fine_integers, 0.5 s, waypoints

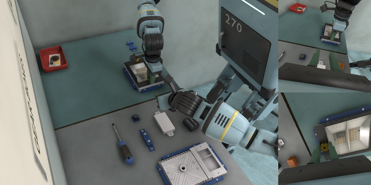R 367 -186 51, 0 -1 -100, -6 -100 1, 24. L 413 -13 133, -1 -82 -57, -100 2 -1, 30. Base. Camera 801 574 873, -31 -62 -72, -91 42 2
36737,-18587,5084,31348,-912,0,2443,41306,-1343,13286,16212,-16650,8562,3047,0,0,0

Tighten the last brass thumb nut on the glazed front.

36640,-18554,5025,26035,-17492,-27,35,41300,-1349,13291,16176,-16614,8559,3048,9,66,1
